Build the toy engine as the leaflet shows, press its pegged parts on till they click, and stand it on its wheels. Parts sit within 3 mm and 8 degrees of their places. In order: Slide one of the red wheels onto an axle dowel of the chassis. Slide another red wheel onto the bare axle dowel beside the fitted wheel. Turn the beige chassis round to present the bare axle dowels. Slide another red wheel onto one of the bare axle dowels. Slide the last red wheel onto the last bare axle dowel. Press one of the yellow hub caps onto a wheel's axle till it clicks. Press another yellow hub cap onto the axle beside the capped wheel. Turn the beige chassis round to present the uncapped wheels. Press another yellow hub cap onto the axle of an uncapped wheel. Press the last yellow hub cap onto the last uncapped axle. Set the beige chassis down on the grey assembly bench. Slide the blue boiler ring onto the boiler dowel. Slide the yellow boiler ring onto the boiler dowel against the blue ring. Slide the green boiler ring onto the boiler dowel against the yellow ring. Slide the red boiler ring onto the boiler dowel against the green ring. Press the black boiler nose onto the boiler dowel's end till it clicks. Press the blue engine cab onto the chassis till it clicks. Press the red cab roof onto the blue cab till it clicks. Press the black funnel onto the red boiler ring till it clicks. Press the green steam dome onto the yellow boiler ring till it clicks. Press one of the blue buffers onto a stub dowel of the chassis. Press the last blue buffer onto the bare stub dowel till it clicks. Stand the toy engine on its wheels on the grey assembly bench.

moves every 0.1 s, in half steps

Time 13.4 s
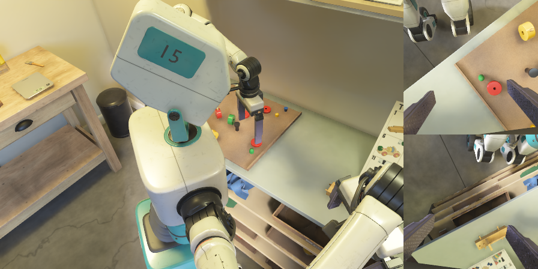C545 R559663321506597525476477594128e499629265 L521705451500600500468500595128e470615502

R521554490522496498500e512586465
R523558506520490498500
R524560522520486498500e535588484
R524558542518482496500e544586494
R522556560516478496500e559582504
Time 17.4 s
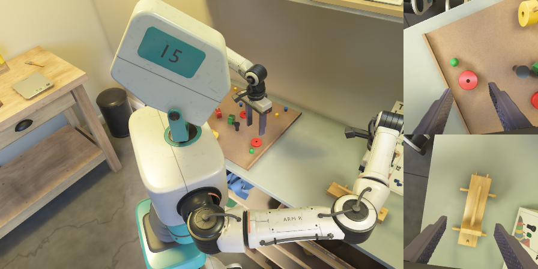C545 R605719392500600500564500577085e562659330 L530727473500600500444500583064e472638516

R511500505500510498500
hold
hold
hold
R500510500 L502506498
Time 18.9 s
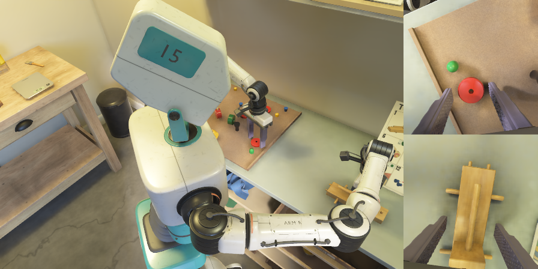C545 R607747392500600501568499574085e562672332 L531745472500600499445500583064e478648516

R500508500 L500512500
R500502500
hold
R500500500500500500460 L500500500500500500460
R500500500500500500460 L500500500500500500460
R500500500500500500460 L500500500500500500460
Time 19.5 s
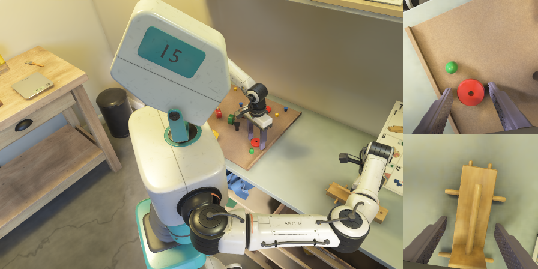C545 R607749392500600501567499574084e562673332 L531747472500600500445500583064e478649516

hold
R500500500500500500460 L500500500500500500460
R500500500500500500460 L500500500500500500490
R500500500500500500490 L500500500500500500490
R500500500500500500490 L500500500500500500490
R500500500500500500490
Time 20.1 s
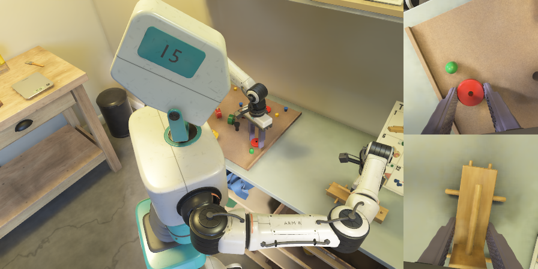C545 R607749392500600501567499574052e562673332 L531747472500600500445500583047e478649516

hold
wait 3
R500494500
R500484500
R498468502500496500500 L500492500
R494458505500492500500 L502484498
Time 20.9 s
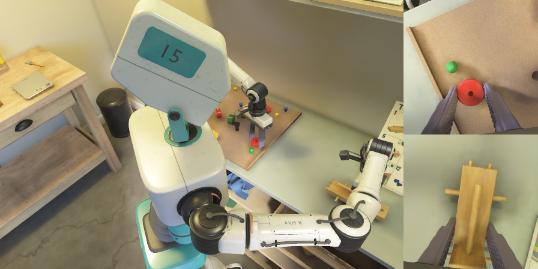C545 R607744392500600501566499575052e562671331 L531746472500600500445500583047e478649516

R485450512500482500500 L503472490492498499500
R476448519500470500500 L506462479484494498500
R466448526500460500500 L513460467471488495500
R463450530498454500500 L518462456461486494500e463510516
R461450532498452500500 L519464450457484492500
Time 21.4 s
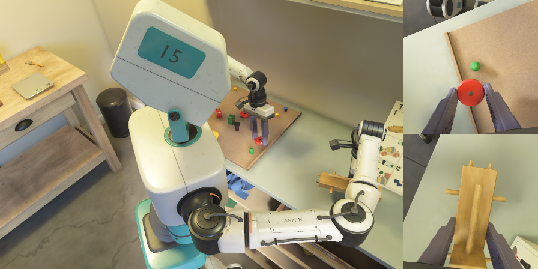C545 R598730399501600500536500593052e562665332 L534736463506597475438523575047e471649519

R461448530500452502500 L521464448455482490500
R463448528500452502500 L521462448455482490500
R463450530500454500500 L523460449455482492500
R463450530500454500500 L523460449455482492500
R463448530500452500500 L521460452455482490500
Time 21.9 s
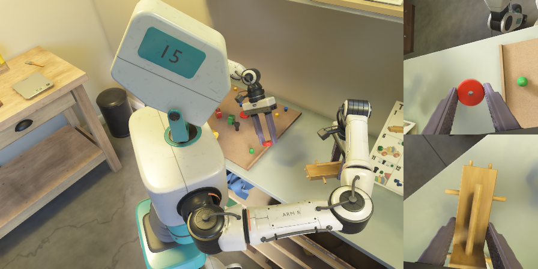C545 R588716407500600500490500600052e562658336 L541725449521577440430555546047e462657523

R461450530500452500500 L521458452455484490500
R461450530498454500500 L521456452455484490500
R465452528498456500500 L521456454455482492500e480526504
R468454525500458500500 L522456456455482492500e486526501
R474466519500468500500 L524456455455484490500
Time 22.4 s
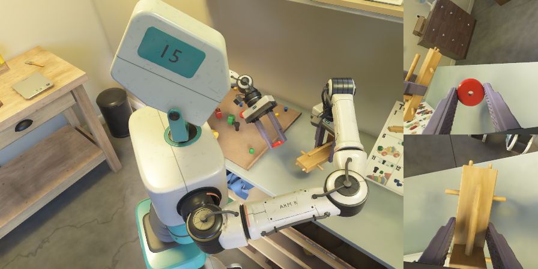C545 R578703414501600500450500586052e561652342 L547712436538543418431572506047e456665524

R483480512500480500500 L522456456455482490500
R493490507 L522454460455482490500
R498494502500498502500 L522454460455482492500
L524462457461486494500
L524470459469488493500
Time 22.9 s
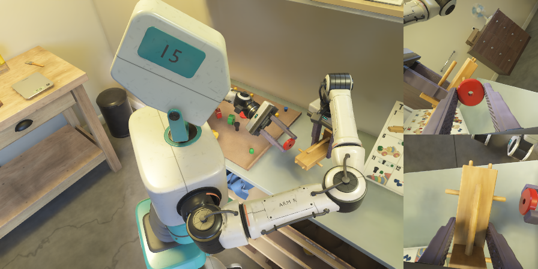C545 R576701415500600500444500583052e560650344 L554701424553506415439572467047e456680522

L521480468481492496500e512558483
L514490477492496499500
L507498487
hold
hold
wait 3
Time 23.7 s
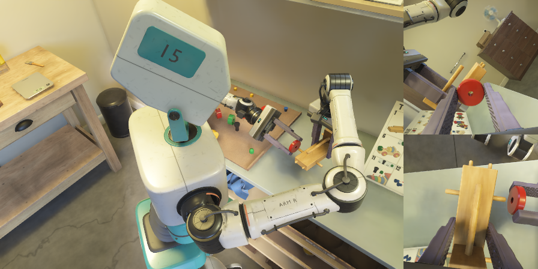C545 R576701415500600500444500583052e560650344 L556699420555500417441571461047e459688520

L502498496
L503498494
L503500492
L505500491e503518494
L505500491e503518494
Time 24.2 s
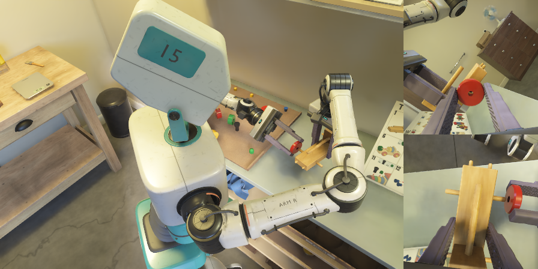C545 R576701415500600500444500583052e560650344 L557699418555500417441571461047e460690519

L505500491498498498500e506510495
L505498491e508508495
L505500491500500500500e508508495
L505500489e510506495
R500500500 L505500489
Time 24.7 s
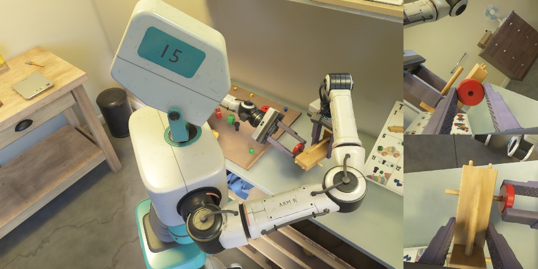C545 R576701415500600500444500583052e560650344 L559699416556500417442571460047e462692518

L505500489
L505498491
L505498491
L503500494500500500510
L502500496500500500509
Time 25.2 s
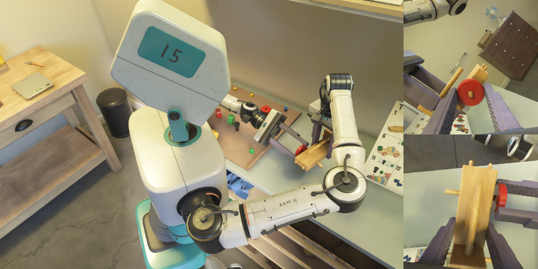C545 R576701415500600500444500583052e560650344 L560699414556500417442571460047e464693517

hold
hold
hold
hold
hold
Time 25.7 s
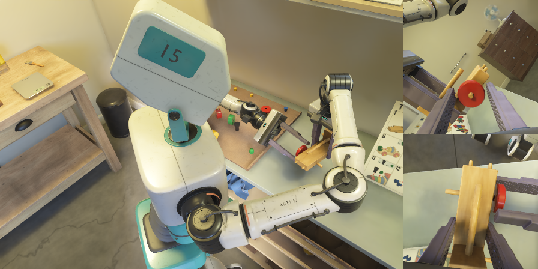C545 R576701415500600500444500583052e560650343 L560699414556500417442571460056e465693517

hold
hold
hold
hold
L497500506
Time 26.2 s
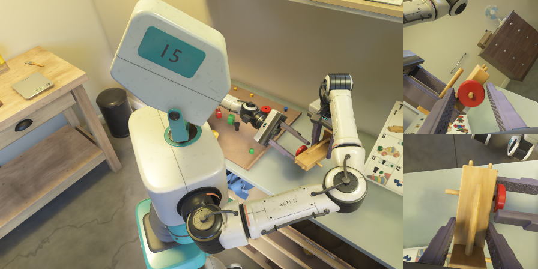C545 R576701415500600500444500583052e560650343 L560699414556500417442571460056e465693517

L489500515500500500518
L477500532
L467500550
L459502569502500502500
L456506585506502503500
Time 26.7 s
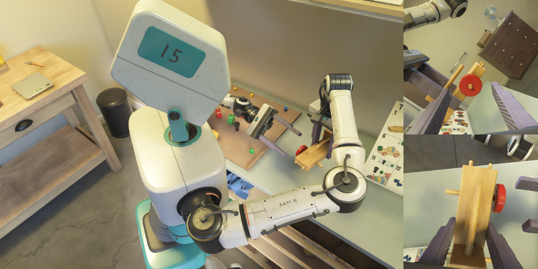C545 R576701415500600500444500583052e560650343 L553699425556501417441571461074e452689520

L467518592517502510500
L483532592526500517500
L497540593534500523500
L503546594541502526500
L506548596541500528500
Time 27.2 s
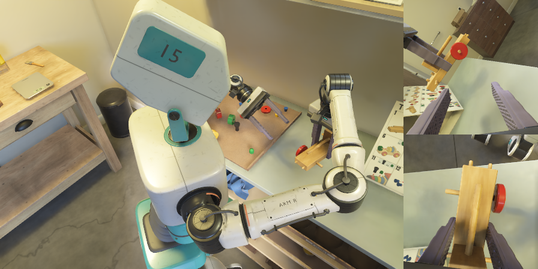C545 R576701415500600500444500583052e560650343 L549708451552532421429567480074e442674524

L506548598541500528500
L504546600543500528500
L504546600543500528500e532478503
L504546598543500528500e540484500
L502542600543500526500e542492498
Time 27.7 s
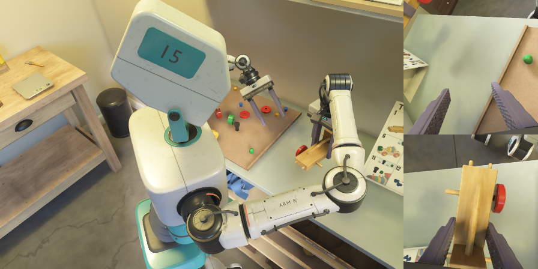C545 R576701415500600500444500583052e560650344 L549721479538572442413549504074e449669524

L500544600543500528500e550486497
L502542600543500528500e558486494
Re498492496 L502538600543500526500
L500538600543500526500
L500536599541500526500
